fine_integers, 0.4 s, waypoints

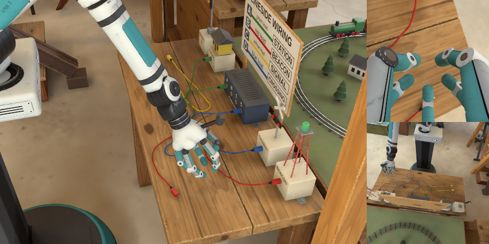R 579 -319 109, 38 -33 -86, -90 -34 -26, 43, tips 0 -29 146, 28 -9 146, 17 24 147, -17 24 146, -28 -9 146. Base. Camera 293 -1124 997, 20 73 -65, 96 -27 0
57939,-31917,10943,24058,-17767,8034,4307,0,-2946,14628,2828,-905,14619,1725,2404,14674,-1715,2408,14620,-2814,-930,14648,0,0,0

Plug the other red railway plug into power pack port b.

51255,-29552,7983,19305,-19412,8167,4302,0,-2958,14632,2855,-905,14616,1738,2431,14686,-1739,2426,14631,-2748,-880,14605,-4,4,0
